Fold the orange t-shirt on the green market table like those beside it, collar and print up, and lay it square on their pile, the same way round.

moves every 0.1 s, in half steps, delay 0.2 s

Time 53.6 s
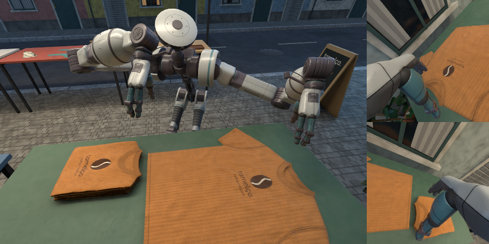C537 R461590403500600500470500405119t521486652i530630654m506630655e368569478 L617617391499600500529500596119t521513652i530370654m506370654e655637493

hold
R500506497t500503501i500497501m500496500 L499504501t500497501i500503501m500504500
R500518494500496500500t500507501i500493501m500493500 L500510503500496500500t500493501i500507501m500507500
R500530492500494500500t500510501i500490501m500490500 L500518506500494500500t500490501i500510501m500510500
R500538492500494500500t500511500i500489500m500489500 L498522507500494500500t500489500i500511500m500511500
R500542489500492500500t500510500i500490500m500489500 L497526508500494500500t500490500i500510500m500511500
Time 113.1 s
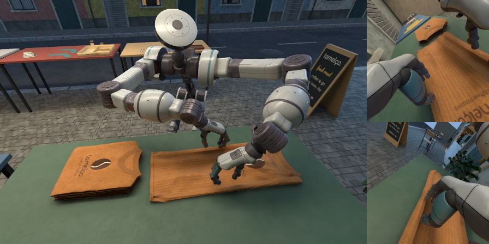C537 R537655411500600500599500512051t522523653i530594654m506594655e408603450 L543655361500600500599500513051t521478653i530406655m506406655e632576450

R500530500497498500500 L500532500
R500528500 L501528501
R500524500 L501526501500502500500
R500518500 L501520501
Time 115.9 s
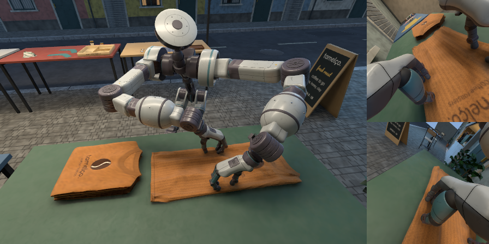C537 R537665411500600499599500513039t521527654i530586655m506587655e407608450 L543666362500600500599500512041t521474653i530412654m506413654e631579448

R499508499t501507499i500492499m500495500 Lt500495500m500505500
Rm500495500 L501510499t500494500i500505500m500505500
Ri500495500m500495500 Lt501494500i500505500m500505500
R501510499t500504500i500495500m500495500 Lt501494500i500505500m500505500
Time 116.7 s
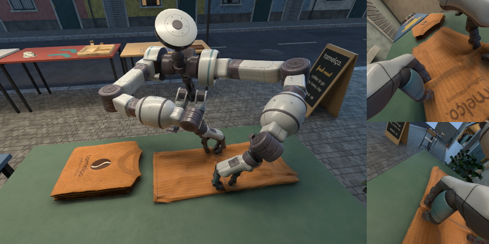C537 R537665412500600499599500513020t521534653i530574655m506575655e408609450 L543666362500600500599500512022t521465653i530422655m506423655e631579448

R499510499t500506500i500493500m500494500 Lt500495500i500505500m500505500
Rt501507499i500492499m500494499 Lt500495500i500506500m500505500
Rt501503499i500491498m500494499 Lt500495500i500506500m500505500
Ri500497498m500494499 Lt500493500i500506500m500506500
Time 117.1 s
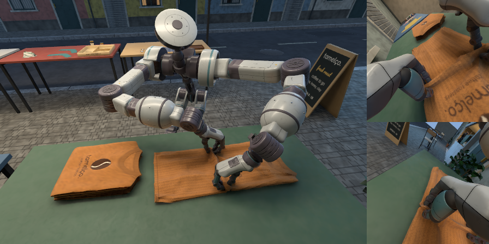C537 R537665412500600499599500513011t521538654i530569656m506569655e407609450 L543666362500600500599500512013t521462654i530427655m506428655e631579448

Ri500498499m500494500 Lt500493499i500507499m500506499
Rm500494500 Lt500498499i500508499m500506499
Rt501508498i499494498m500497498 Li500503499m500507499
Rt502521494i499486495m501494496
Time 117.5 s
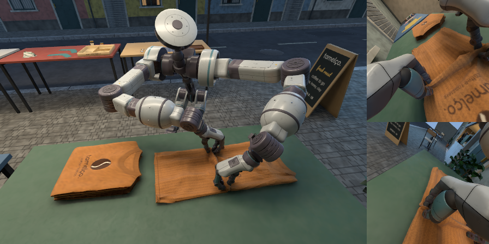C537 R537665412501600499599500513008t521538653i530567655m505565656e407609450 L543666362500600500599500512006t521460654i530433655m506433655e631579448

Rt504532489i499478491m501490494 Lt501492498i500506498m500502499
R500508497t504534487i499477490m501489494 Lt502479494i500514495m500505496
Lt504468489i499521492m501508495
Rt505533487i502477490m501489494 Lt504465487i499522490m501510495
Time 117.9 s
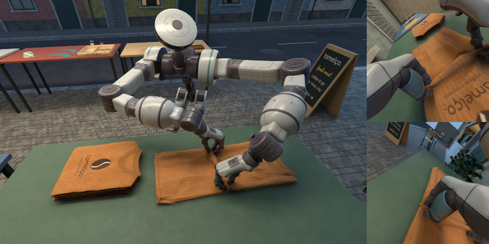C537 R537665412500600499599500513003t520541653i526565655m505564654e407609450 L543666362500600500599500512003t521459653i530435655m506436654e631579448

R500510500 Lt504466486
Rt504534487m502488494 Lt505466486i500523490m501510495
Ri497477489
Lt505466486
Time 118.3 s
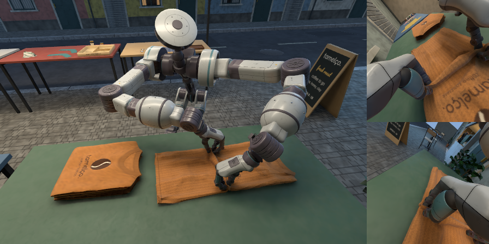C537 R537665411500600499599500513003t521541653i531564655m505564654e407609450 L543666362500600500599500512001t520457653i528436655m506437654e631579448

Lt505465486i500524489m500511495
hold
hold
Lt505464486
hold
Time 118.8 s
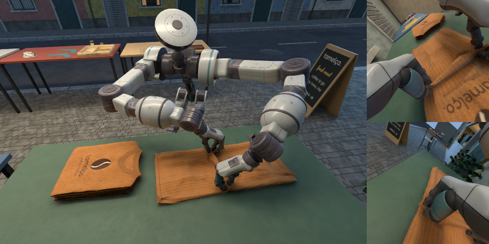C537 R537665411500600499599500513003t521541653i531564655m506564655e407609450 L543666362500600500599500512000t520458654i529437655m505438654e631579448

hold
Li499525489m502511494
Lt505464485
Lt505463485
R500508500
hold
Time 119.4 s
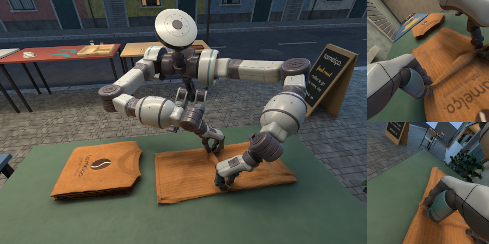C537 R537665411500600499599500513003t521541653i531564655m506564655e407609450 L543666362500600500599500512000t521459654i530438655m507438654e631579448

R500510500
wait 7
R500500500 L501502501
R500492500 L501494501
R500482500 L503482500500500500500
R500472500 L501470499
R501460501t504534487 L499460499
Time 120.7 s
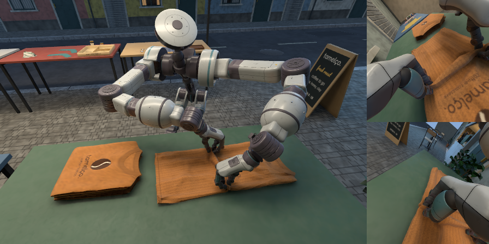C537 R537663411500600499599500513003t521541653i531564655m506564655e407608450 L543664362500600500599500512000t521459654i531438655m507438654e631579449

R501456501 L497456500
R501452501501500501500 L499454501
R500450500m501487493 L500450500
R503446500 L499446499
